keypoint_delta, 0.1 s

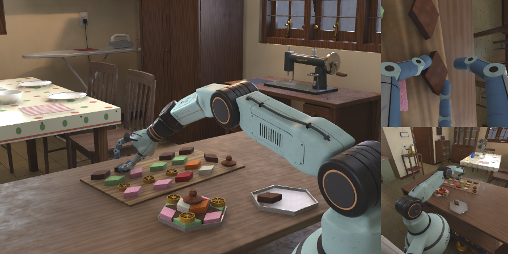R -232 512 1505, -71 67 22, -5 -36 93, 41, tips 0 -31 146, 21 12 144, -25 16 146. Base. Camera 551, 0 25 97, 100 1 0

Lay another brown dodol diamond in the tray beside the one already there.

R501491500500493516502506482t500509499i496497500m507493498 B500500500
